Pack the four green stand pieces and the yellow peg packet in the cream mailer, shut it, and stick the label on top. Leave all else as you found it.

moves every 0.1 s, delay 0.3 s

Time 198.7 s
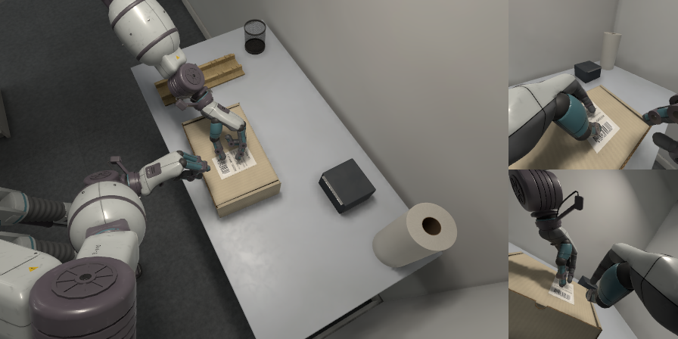C564 R463700344567572518568431524005t521540653i524576655m509555593e446607248 L479718367501581441400501500012t521465653i523419655m509446593e382610458

L500506500
hold
L500505499t497501500
Lt497501500
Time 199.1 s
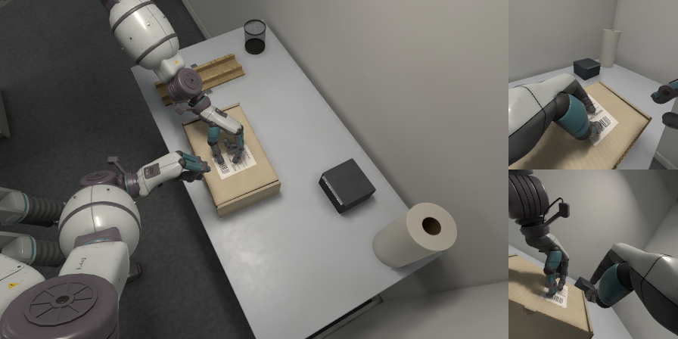C564 R464697343567572518568431524005t521540653i524576655m509555593e445605245 L479721367501581441400501500012t523464653i523419655m509446593e381613459

hold
Lt496501500
hold
Lt495501500i499501500
hold
Lt495501500
Lt495501500
Rt500499500i500502500 Lt494503500i499499500
R502501497t500496500i499505500 L499501499t494507500i499495500
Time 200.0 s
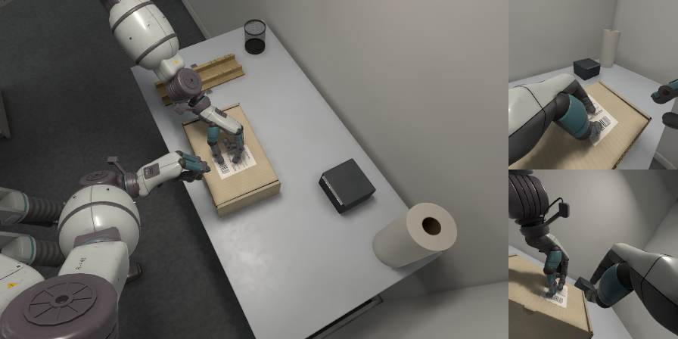C564 R464697343567572518568431524005t521540653i524576655m509555593e445605245 L479721366501581441400501499011t523464653i523419655m509446593e381613459

R504501494t500492500i499508500 L498494500t494511500i498491500
R505500489t500490500i499510500 L494483501t495513500
R505500486t500489500i499511499 L488473501t500507500i500497500
R504500487t500489500i498511499 L478470503501498501500t503500500e486464504
R503500491t500491500i499509500 L470472505503496502500t504497500e483460504
R502500495 L465478508506493503500t503497500e482458502
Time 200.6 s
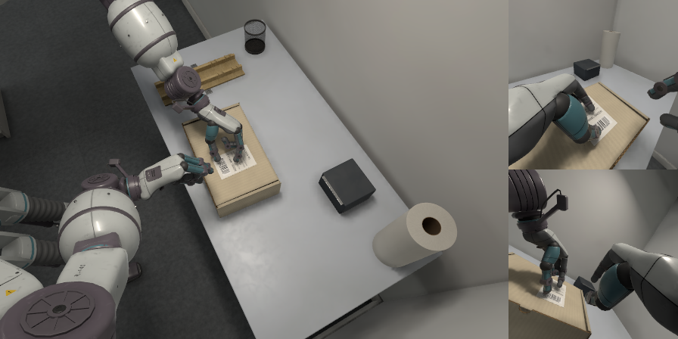C564 R466697340567572518568431524018t521531653i523585655m509555593e442605239 L477716367501581441400501499026t517475653i522411655m509446593e379607461

L461485510508490505500
L460488511508488506500
L462489510508488506500e483471501
Re500498501 L470493508507491505500e488486505
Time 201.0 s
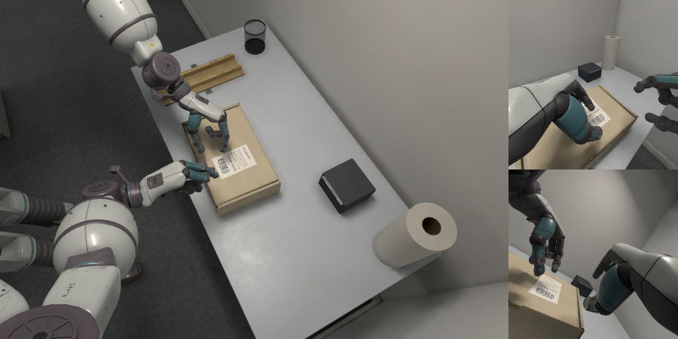C564 R467697336567572518568431524033t521521653i522595655m509555593e441605236 L464705370504584446400499491024t521473653i522411655m509446593e371590463

L480496505505494504500e492497505
L491498503e496500503
hold
L501501500
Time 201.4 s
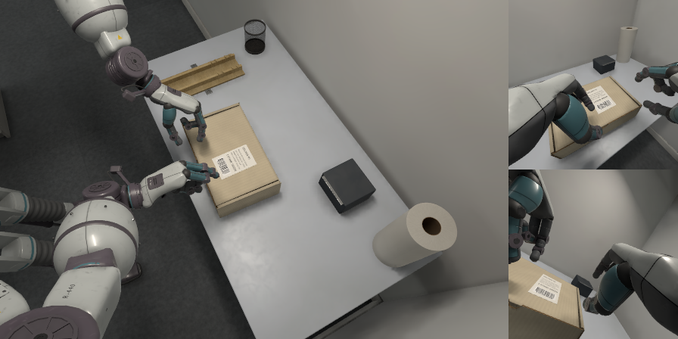C564 R467697336567572518568431523033t521521653i522595655m509555593e441604236 L449701374506590456403494475024t521473653i522412655m509446593e364583466

hold
hold
hold
R499500500
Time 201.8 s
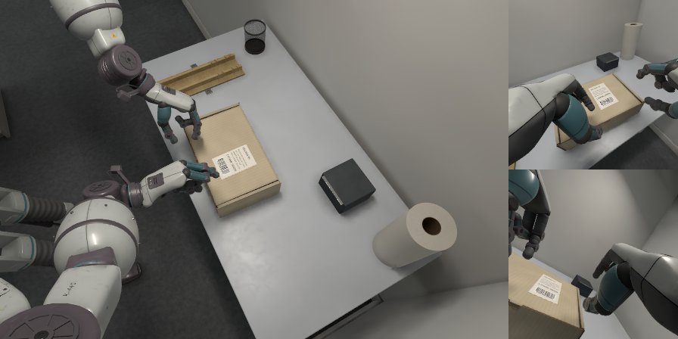C564 R467697337567572518568431524033t521521653i522595655m509555593e441604236 L448701374505590457404493473024t521473653i522412655m509446593e364584466

R499500500
hold
hold
hold
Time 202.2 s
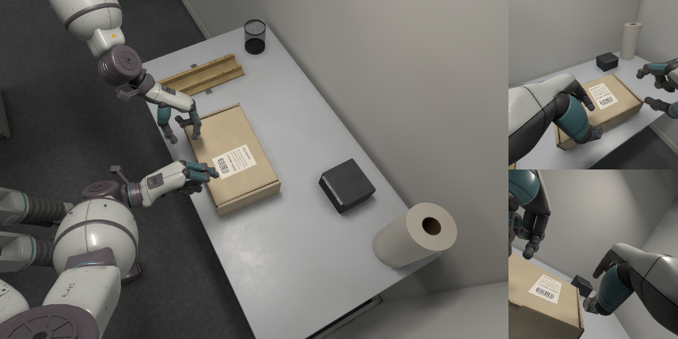C564 R467697336567572518568431524033t521521653i522595655m509555593e441604236 L448701374505590457404493473024t521473653i522412655m509446593e364583466

hold
hold
hold
hold
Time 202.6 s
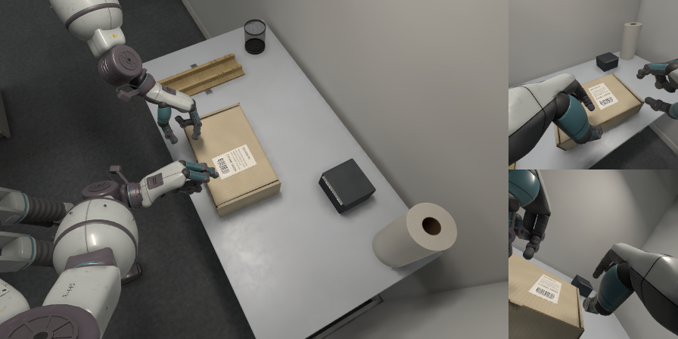C564 R467697336567572518568431524033t521521653i522595655m509555593e441604236 L448701374505590457404493474024t521473653i522412655m509446593e364583466

hold
hold
hold
hold
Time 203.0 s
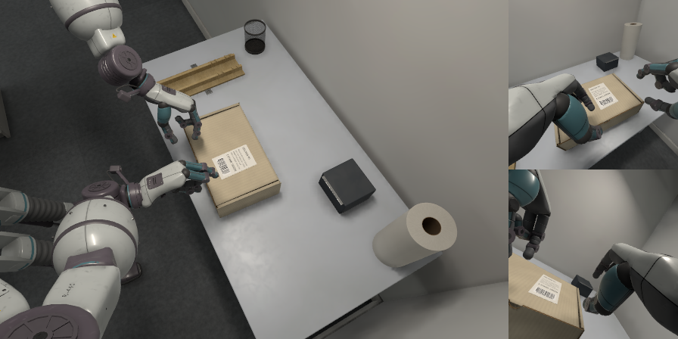C564 R467697336567572518568431524033t521521653i522595655m509555593e441604236 L448701374505590457404493474024t521473653i522412655m509446593e364583466

done
